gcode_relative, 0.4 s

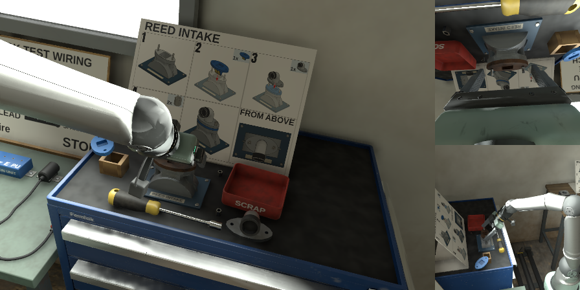R 460 -276 88, 68 0 -73, 0 100 0, 104. Camera -94 -447 522, 81 13 -57, 23 -97 11

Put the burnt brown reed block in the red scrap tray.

G91 G1 X2.7 Y0.6 Z-4.8
